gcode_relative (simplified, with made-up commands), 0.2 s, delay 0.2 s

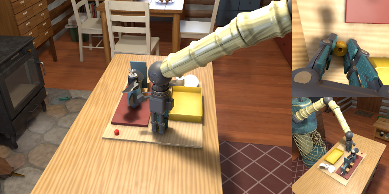R 840 -367 31, 0 0 -100, -54 -84 0, 25. Camera 1005 481 720, -11 -83 -54, -99 14 -2

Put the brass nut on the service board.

G91 G1 X-1.0 Y0.7 Z-0.2 A0.0 B0.0 C-0.1 S39.1
